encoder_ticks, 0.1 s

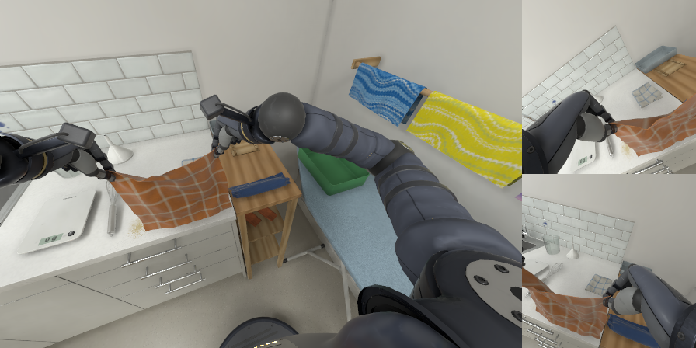R joints 72 39 -55 130 48 -84 85, 497 -44 1211, 19 47 -86, 98 -1 21, 0, tips 11 41 125, 17 50 125, 6 45 63, -10 43 56, -22 41 51. L joints 74 54 -50 131 56 -94 65, 499 185 1212, 21 -10 -97, -98 0 -21, 0, tips 15 -38 125, 17 -51 126, 6 -45 63, -10 -43 56, -22 -41 51. Torso joints 781. Base. Head -20 46. Camera 126 -28 1493, 66 -24 -72, -34 -94 0
2866,2495,1427,3526,2593,1090,3018,0,11,41,125,17,50,125,6,45,63,-10,43,56,-22,41,51,2895,2661,1477,3535,2682,984,2786,0,15,-38,125,17,-51,126,6,-45,63,-10,-43,56,-22,-41,51,781,0,0,2048,1820,2568

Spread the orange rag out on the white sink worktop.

2858,2502,1433,3553,2619,1066,3039,0,17,66,114,22,26,114,6,45,63,-10,42,56,-21,41,51,2876,2687,1496,3561,2724,988,2802,0,18,-65,114,22,-27,114,6,-44,63,-10,-43,56,-21,-41,51,781,0,0,2048,1820,2568
